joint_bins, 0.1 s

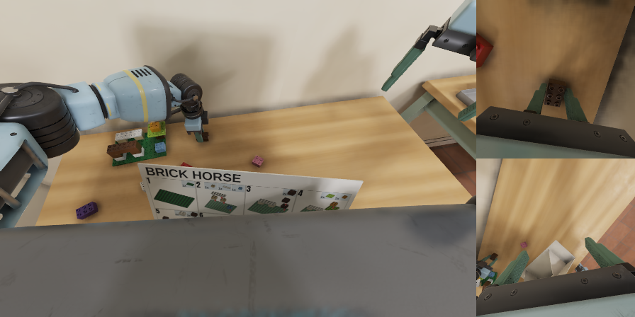R joints 134 68 -79 118 -71 110 -87, 400 -340 352, 0 0 -100, -65 -76 0, 110. L joints 109 17 -108 66 -89 69 -42, 596 123 22, 0 0 -100, 100 -2 0, 36. Torso joints 402. Base. Head -3 60. Camera 182 -3 550, 50 -3 -87, -5 -100 0

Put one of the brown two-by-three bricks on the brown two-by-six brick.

128 128 128 128 128 128 128 255 128 128 128 128 128 128 128 0 128 128 128 128 128 128
